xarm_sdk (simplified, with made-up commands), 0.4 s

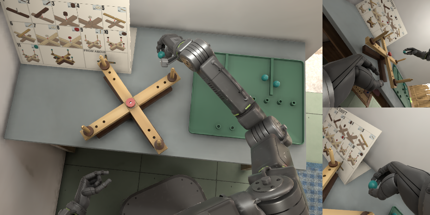R 573 -207 177, 5 33 -94, 99 -16 0, 15, tips 12 23 104, 20 51 106, 5 50 105, -9 36 47, -18 35 42. L 288 110 107, 1 -100 1, -91 0 41, 8, tips 12 -25 105, 13 -54 106, 6 -37 62, -8 -33 55, -18 -33 50. Base. Camera 187 -37 1130, 23 -10 -97, -40 -92 0
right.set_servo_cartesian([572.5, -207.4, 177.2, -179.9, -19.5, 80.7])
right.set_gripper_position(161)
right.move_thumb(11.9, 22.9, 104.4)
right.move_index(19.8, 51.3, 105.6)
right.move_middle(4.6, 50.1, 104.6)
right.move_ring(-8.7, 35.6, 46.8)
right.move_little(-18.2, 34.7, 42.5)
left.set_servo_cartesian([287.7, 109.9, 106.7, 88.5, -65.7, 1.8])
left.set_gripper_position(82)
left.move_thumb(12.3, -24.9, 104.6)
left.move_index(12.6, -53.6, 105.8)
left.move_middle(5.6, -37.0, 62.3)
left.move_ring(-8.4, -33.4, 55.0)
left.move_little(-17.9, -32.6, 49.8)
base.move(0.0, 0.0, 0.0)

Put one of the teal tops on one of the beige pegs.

right.set_servo_cartesian([622.5, -95.3, 191.5, -180.2, -19.7, 92.4])
right.set_gripper_position(2)
right.move_thumb(13.9, 38.5, 99.7)
right.move_index(18.5, 42.2, 102.7)
right.move_middle(4.5, 44.6, 102.1)
right.move_ring(-9.1, 35.9, 46.4)
right.move_little(-17.6, 33.9, 43.2)
left.set_servo_cartesian([287.7, 110.3, 106.7, 88.5, -65.7, 1.7])
left.move_thumb(12.2, -24.9, 104.6)
left.move_index(12.1, -53.8, 105.8)
left.move_middle(5.6, -37.0, 61.8)
left.move_ring(-8.5, -33.4, 55.1)
left.move_little(-17.6, -32.6, 49.9)
